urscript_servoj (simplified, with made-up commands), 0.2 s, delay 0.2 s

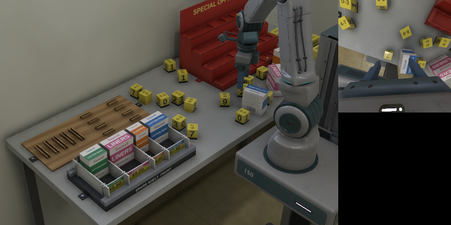R joints 78 9 -39 131 9 42 -60, -83 -314 148, 1 0 -100, -90 -44 -1, 74. Torso joints 545. Base. Camera 1174 622 1115, -56 -59 -58, -72 69 0
servoj([1.3688, 0.1590, -0.6785, 2.2944, 0.1607, 0.7303, -1.0455])
rq_move(83)
set_torso([0.545])
set_base([0.000, 0.000, 0.0000])

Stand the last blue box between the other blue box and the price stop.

servoj([1.5374, 0.2921, -0.7054, 2.2782, 0.3132, 0.6625, -1.1620])
set_base([0.000, 0.000, -0.0002])
